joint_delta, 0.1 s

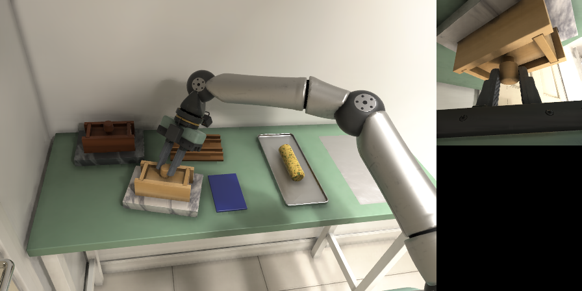R joints -3 69 71 69 -28 70 -78, 479 464 96, -42 41 -81, -70 -71 0, 25. Torso joints 523. Camera -118 510 711, 72 -21 -66, -18 -98 11

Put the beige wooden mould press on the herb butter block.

R500500500500500500500521
